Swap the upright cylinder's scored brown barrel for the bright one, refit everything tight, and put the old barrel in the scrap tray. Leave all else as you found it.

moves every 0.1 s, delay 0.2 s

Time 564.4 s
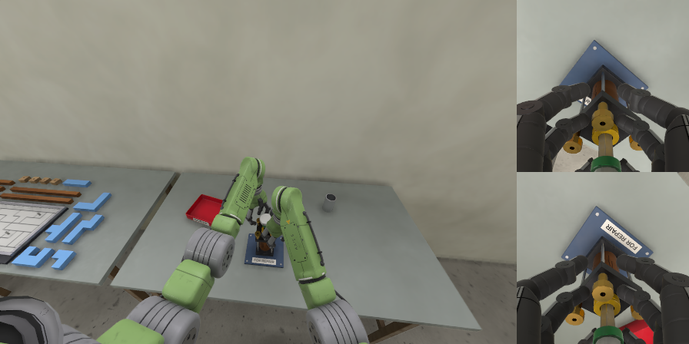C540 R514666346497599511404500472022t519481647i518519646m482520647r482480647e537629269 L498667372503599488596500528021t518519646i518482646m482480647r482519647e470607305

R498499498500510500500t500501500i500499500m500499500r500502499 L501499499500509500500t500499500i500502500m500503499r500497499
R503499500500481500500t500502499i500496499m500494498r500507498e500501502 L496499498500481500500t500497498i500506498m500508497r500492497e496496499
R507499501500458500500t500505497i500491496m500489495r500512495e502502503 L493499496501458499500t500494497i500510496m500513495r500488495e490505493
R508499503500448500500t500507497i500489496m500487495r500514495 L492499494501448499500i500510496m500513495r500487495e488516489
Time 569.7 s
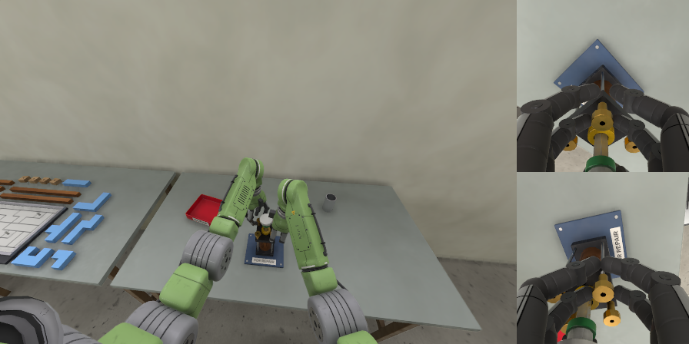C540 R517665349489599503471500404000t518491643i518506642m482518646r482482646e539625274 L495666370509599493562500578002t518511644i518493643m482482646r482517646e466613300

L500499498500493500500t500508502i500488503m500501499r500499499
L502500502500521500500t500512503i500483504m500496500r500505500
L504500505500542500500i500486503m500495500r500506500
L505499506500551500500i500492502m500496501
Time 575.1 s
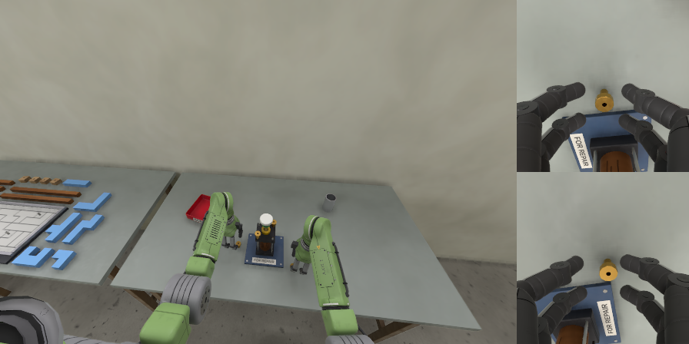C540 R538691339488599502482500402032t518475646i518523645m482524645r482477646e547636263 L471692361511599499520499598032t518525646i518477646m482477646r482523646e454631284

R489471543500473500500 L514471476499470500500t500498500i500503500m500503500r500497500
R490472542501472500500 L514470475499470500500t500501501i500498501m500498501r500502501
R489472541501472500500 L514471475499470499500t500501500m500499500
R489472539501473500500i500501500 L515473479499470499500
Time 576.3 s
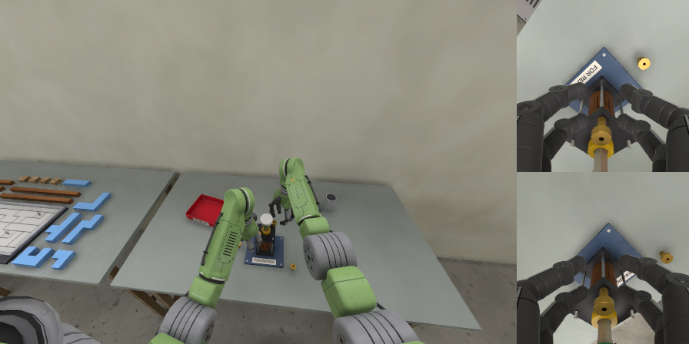C540 R522667372491599492563499422032t518476647i518524646m482524646r482476647e538608300 L489668346509599508437500578032t518524646i518476647m482476646r482524647e459631272

hold
hold
hold
hold
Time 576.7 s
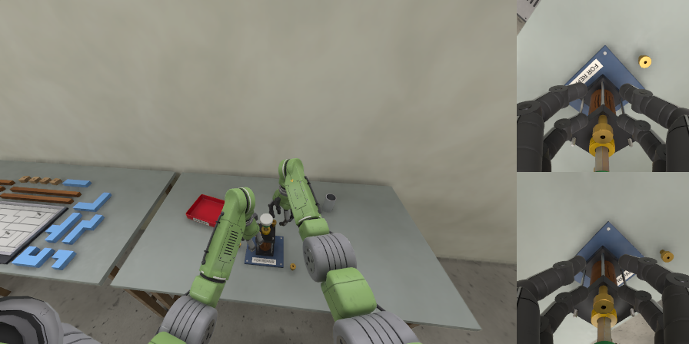C540 R522667372491599492563500422032t518476647i518524646m482524646r482476647e538608300 L490667346509599508437500578032t518524646i518476647m482476646r482524647e459631272

hold
R500500499
hold
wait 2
R501498494500510501500 L500500504500510500500
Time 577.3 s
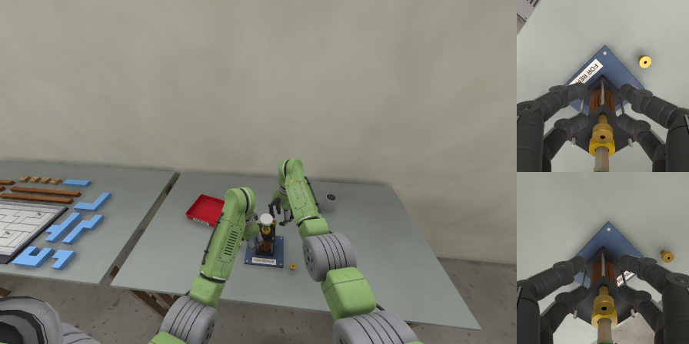C540 R522668372491599492563499422032t518476647i518524646m482524646r482476647e538608300 L490667346509599508437500578032t518524646i518476647m482476646r482524647e459631272

R500498490500520501500 L501500508500520500500
R497499487500527500500 L504499510500526500500
R494499487500529500500t500504500i500497500m500498500r500503500 L506498510500529500500t500498500i500503500m500502500r500497500
R493499489500527500500t500509500i500492500m500492500r500508500 L506499508500528500500t500492500i500509500m500508500r500491500
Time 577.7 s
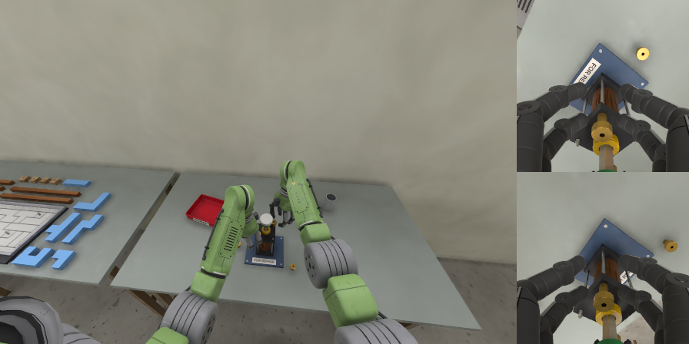C540 R521667369489599495541500409032t518476647i518524646m482524646r482476647e539612296 L490668349511599505458500591032t518524646i518476647m482476646r482524647e460629276

R494500492500523500500t500512500i500488500m500489500r500512500 L505499505501524500500t500488500i500512500m500511500r500488500
R497499496500515500500t500504499i500494499m500495499r500506499 L503499502501515500500t500496499i500506498m500505499r500494498
R499500498500504500500t500512494i500482492m500481492r500520491 L502499500500504499500t500489495i500518492m500519492r500480491
R499500500500489500500t500521487i500470481m500466480r500535479 L502500497500489499500t500480488i500531481m500534480r500465479
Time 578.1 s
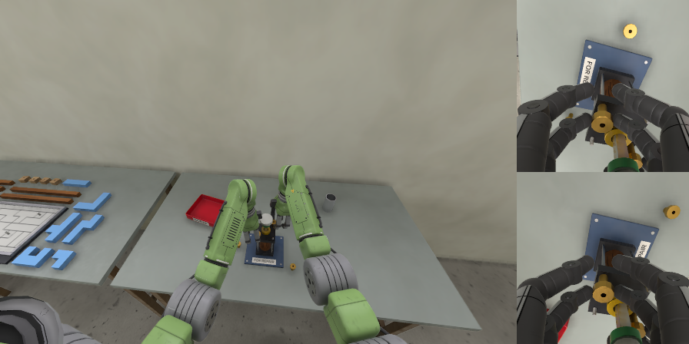C540 R519667367488599499509501400012t518486647i518515646m482519647r482482648e538617291 L492667352511599501491500600013t518514646i518486646m482481647r482518648e461626280

R499499502499477500500t500527483i500464474m500456471r500544470 L502499495500476500500t500474484i500536474m500544471r500456470
R498499503499471500500t500518489i500475483m500460475r500540474 L502498494501471500500t500482489i500525483m500540475r500459474
R497498503500469500500t500511494i500484491m500467483r500533482 L503498494501470500500t500490494i500515491m500532483r500467482
R497498503501469501500t500504497i500493497m500476489r500524489 L503498494500469500500t500496497i500506496m500524489r500476488
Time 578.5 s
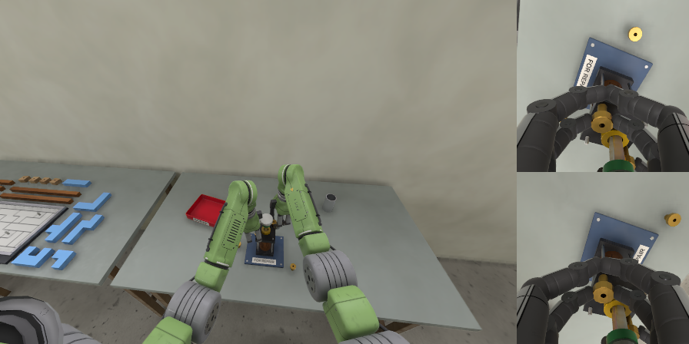C540 R519667368489599495534500406000t518494642i518503640m482517646r482484646e538614294 L493668351511599504465500594000t518507642i518498640m482483646r482516646e461628278

R497499502500469501500t500498500i500502501m500485494r500515494 L504498494500469499500t500503500i500497501m500515494r500485494
R496499502500469500500t500491503i500512505m500495499r500505499 L504498495500469499500t500509503i500488505m500505499r500495499
R496499502500470500500t500491503i500514505m500497499r500503499 L505498496500469500500t500510503i500486505m500502499r500497499
R496499501500470500500t500491503i500512504m500499500r500501500 L505498496500469500500t500509503i500487504m500501499r500499499
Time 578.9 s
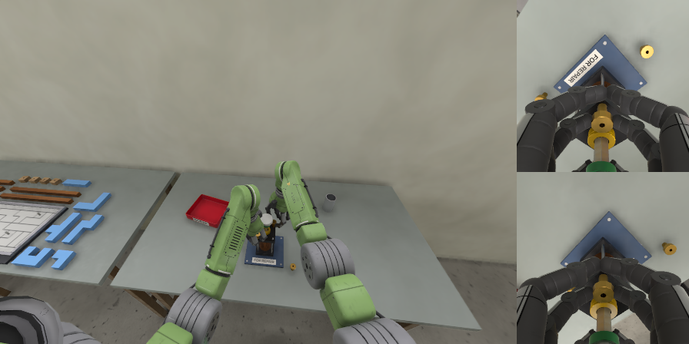C540 R518667369492599491572500430001t518490643i518507642m482518646r482483646e536608298 L494668349509599509429500570002t518512643i518494642m482482646r482517646e462631276

R496499501500472500500t500492502i500510502m500502500r500497500 L505499497501471500500t500507502i500489503m500498500r500503500
R498499501501483500500t500492501i500509501m500505500r500495500 L503499497501482500500t500506501i500491502m500495500r500505500
R501499501501495500500m500505500r500494500 L500499496500495500500m500495501r500505501
R504499503500505500500r500496500 L496500493499504499500r500504500
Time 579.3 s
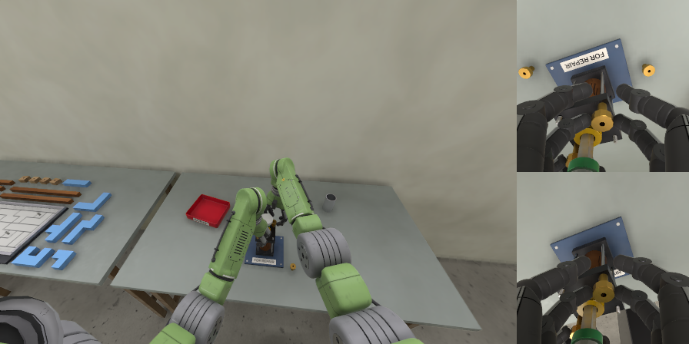C540 R516667371495599489592500461027t518478646i518522646m482521646r482480646e534604301 L496667348504599512408499539028t518523646i518478646m482479646r482521646e463633275

R507499506500511500500i500501500 L493500491500510500500m500499500r500502500
R511499506500518500500 L489499491500518500500
R513499505501524500500t500502500i500498500m500497500r500503500 L487499493500524500500t500498501i500503500m500503500r500497500
R511499499501526500500t500504500i500496500m500495500r500505500 L490500498500526500500t500496501i500505500m500505500r500495500
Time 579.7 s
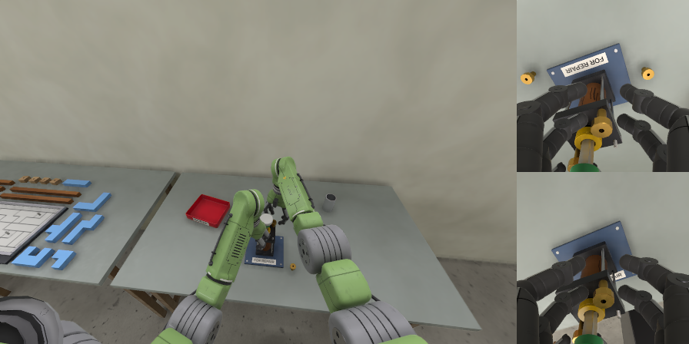C540 R520667373493599490582500443033t518475646i518525646m482524647r482476646e536603303 L492667345507599510418500557033t518524646i518476647m482476646r482524647e461633272

R507500492500525500500i500496500 L494500504500525500500t500496500i500505500r500495500
R503499493500516500500t500504500i500496500m500495500r500505500e503508495 L497499504500516500500t500494500i500505500m500505500r500495500e500492506
Rt500504500i500496500m500496500e501499499 L499499501t500495498i500507498m500506498r500494498e500496502
Rt500504500i500496500 Lt500485494i500521491m500521491r500479491
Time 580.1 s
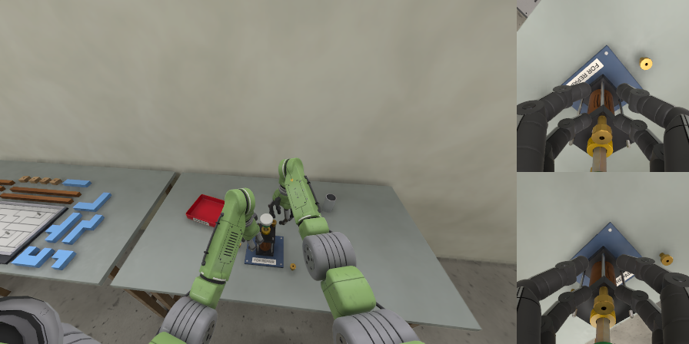C540 R522668372491599493563500422025t518480646i518521646m482519647r482481646e538609300 L490668346510599508437500577023t518520647i518481647m482481647r482519647e459631273

Rt500507498i500489496m500488496r500512496 Lt500497499i500505499m500505499r500495499
Rt500501500i500498500m500499500r500501500 Lt500503502i500495503m500495503r500505503
Rt500505498i500492497m500492497r500508497 Lm500494502r500506502
R500499497t500498501i500503502m500505502r500495502 L501499500500501501500i500494502m500494502r500506502
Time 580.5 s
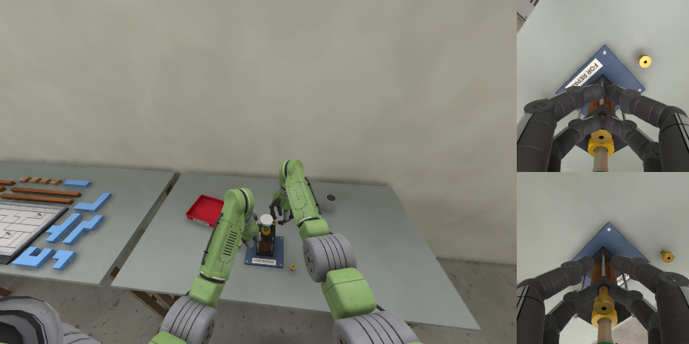C540 R522668372491599493563500422012t518485645i518514645m482512645r482488645e538608300 L490669346510599508437500578011t518515646i518488646m482488645r482513645e459632272

R499499488 L502499509
R498499478i500505502 L503498518
R494500473 L506498524500499500500
R488502471r500507498 L509498526
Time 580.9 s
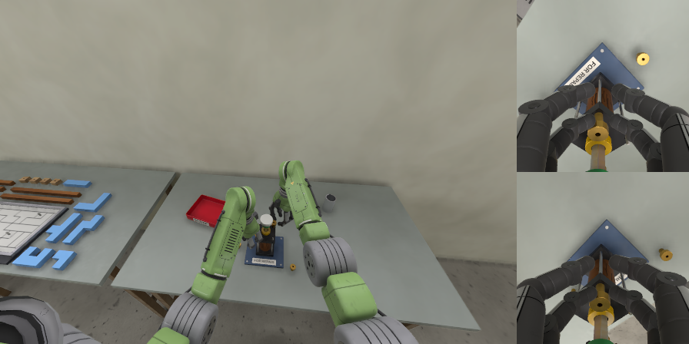C540 R522667369491599494562501422015t518484646i518515646m482515646r482477648e539611296 L490669350509599507438500579016t518516646i518484647m482477648r482516646e460631276

R484503485r500514497 L513500512m500512498
R483502505499499500500r500516497 L516500494m500516497
R487500519r500508498 L512500479m500515496
R494500525t500498501i500499500m500499500 L505499472i500496501m500506499
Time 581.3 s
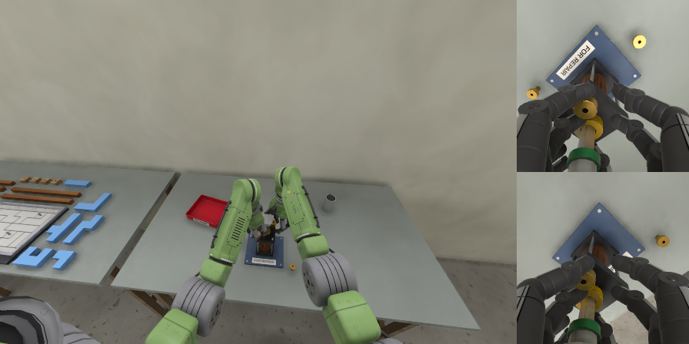C540 R516668364491599493563500422014t519486645i518516646m482516647r482480647e536613293 L496668355509599507437500578014t518516646i518487646m482479647r482516646e463629281

R503499528t500499501i500500501m500501500r500502500 L496499470m500501500
R511497526i500500501m500495498 L491500471i500499500r500494498
R519498513i500501500m500487497 L486502485r500485498
R519500495i500500499m500481497 L484502505r500481497
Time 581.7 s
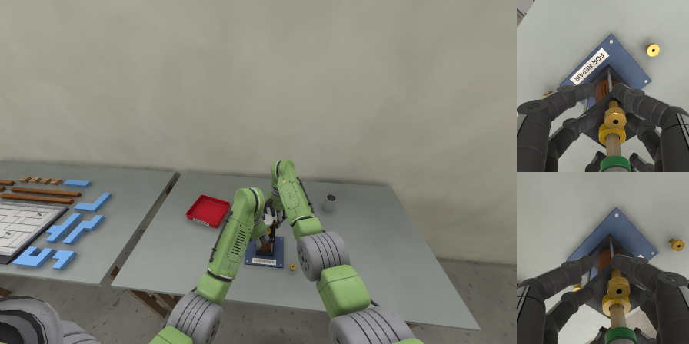C540 R517668375491599491563499422017t518484647i518517647m482536650r482483647e536605304 L495668344509599509437499578017t518516646i518483647m482485646r482534650e461632272

R513500481m500484497 L489500521r500486496
R505499472 L497499527r500496498
R496499469m500497500 L503498527r500501500
R489500470 L507498525m500507499
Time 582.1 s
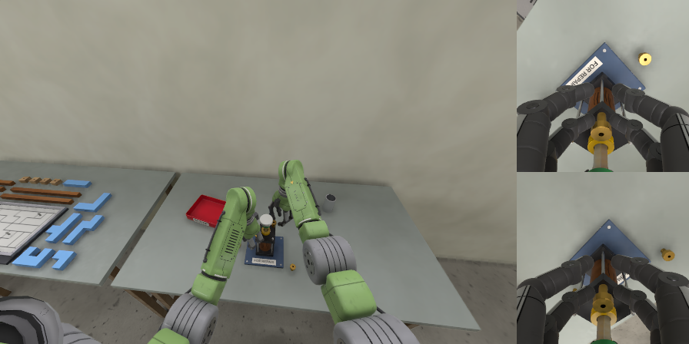C540 R522668369491599494563501422017t518484647i518516646m482516646r482477648e538611296 L491668350509599507437501578017t518516646i518483646m482476648r482514646e460631276

R483502485m500501500r500519496 L512500511m500516498
R483502505m500501500r500523495 L516500493m500519497
R487500519 L512500479m500513496
R494499526 L505499472m500505498
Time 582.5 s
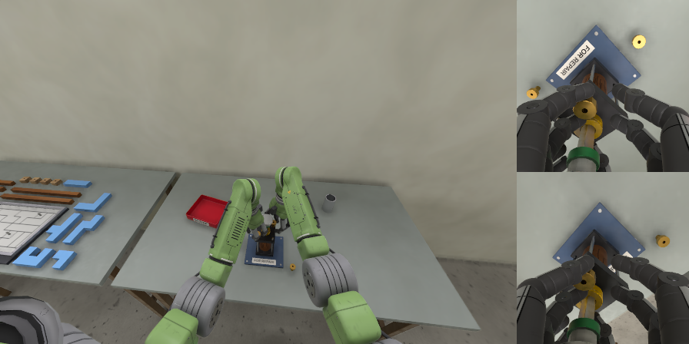C540 R516668364491599493563501422014t519486646i518516646m482516647r482483646e536614293 L496668355509599507437500578015t518516646i518486646m482481648r482516646e464629282

R503499528r500498501 L497499470m500499500
R511498526 L491501471
R517498512m500483498r500496501 L486502485r500485498
R518499495m500476496 L484501504r500481497
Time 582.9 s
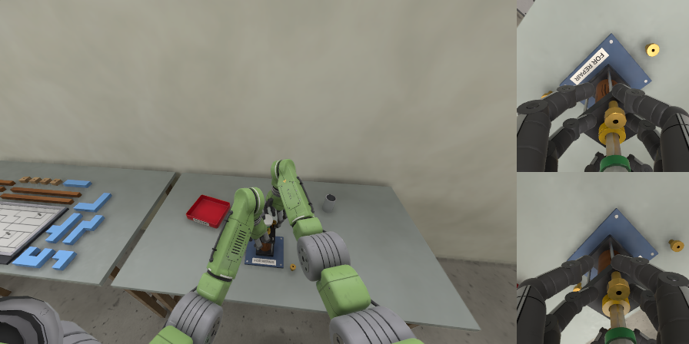C540 R517668375491599492563499422016t518484647i518516646m482536650r482486646e536605304 L495668344509599509437499578017t518516646i518484646m482485646r482534650e461632272

R513500481m500482496 L489500520r500485496
R505500472m500493498 L497499527500500500500r500496498
R496499469m500501500 L503499527r500501500
R489501470m500503501r500506499 L508498525m500507499
